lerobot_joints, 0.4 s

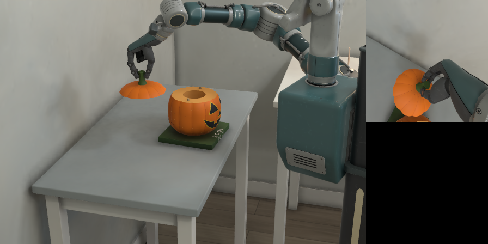R joints 112 26 -92 84 82 -73 48, 635 0 222, 1 1 -100, 97 23 1, 14, tips 15 28 124, 24 57 126, 6 56 125, -10 42 56, -22 42 51. Torso joints 522. Base. Camera -503 1350 841, 54 -74 -41, -81 -58 -2
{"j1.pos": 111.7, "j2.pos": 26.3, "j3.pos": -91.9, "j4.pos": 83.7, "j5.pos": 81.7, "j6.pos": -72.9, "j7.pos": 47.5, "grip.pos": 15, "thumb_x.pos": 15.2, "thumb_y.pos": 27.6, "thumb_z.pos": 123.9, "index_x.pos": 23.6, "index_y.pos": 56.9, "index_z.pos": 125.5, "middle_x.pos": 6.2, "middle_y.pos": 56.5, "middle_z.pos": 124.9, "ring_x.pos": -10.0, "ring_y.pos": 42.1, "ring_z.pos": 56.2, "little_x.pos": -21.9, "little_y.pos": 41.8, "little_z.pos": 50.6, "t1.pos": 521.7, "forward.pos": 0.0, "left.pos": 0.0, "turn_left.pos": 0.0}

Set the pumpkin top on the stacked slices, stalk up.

{"j1.pos": 115.9, "j2.pos": 41.5, "j3.pos": -91.2, "j4.pos": 101.1, "j5.pos": 85.0, "j6.pos": -75.8, "j7.pos": 48.3, "grip.pos": 0, "thumb_x.pos": 17.0, "thumb_y.pos": 42.6, "thumb_z.pos": 119.9, "index_x.pos": 21.8, "index_y.pos": 48.2, "index_z.pos": 122.4, "middle_x.pos": 5.8, "middle_y.pos": 49.9, "middle_z.pos": 122.0, "ring_x.pos": -10.5, "ring_y.pos": 41.5, "ring_z.pos": 56.9, "little_x.pos": -21.5, "little_y.pos": 41.9, "little_z.pos": 50.4, "t1.pos": 522.4, "forward.pos": 0.1, "left.pos": -0.2, "turn_left.pos": 0.0}
